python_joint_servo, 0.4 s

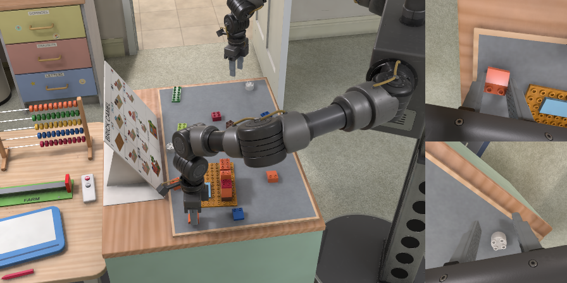R joints 97 16 -126 65 -61 20 -27, 639 -241 872, 0 0 -100, -19 -98 0, 48. L joints 97 53 -124 82 -63 8 -39, 527 493 843, 0 0 -100, 36 -93 0, 31. Torso joints 733. Base. Camera 93 1448 2035, 27 -71 -65, -94 -34 -2
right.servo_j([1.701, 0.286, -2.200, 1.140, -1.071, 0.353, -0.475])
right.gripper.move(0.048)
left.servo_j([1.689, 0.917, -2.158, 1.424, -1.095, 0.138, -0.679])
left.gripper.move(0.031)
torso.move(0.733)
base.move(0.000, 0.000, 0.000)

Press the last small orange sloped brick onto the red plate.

right.servo_j([1.697, 0.284, -2.201, 1.136, -1.069, 0.353, -0.476])
left.servo_j([1.752, 0.959, -2.024, 1.665, -1.263, 0.075, 0.098])
left.gripper.move(0.000)
torso.move(0.734)
base.move(0.000, 0.000, -0.001)
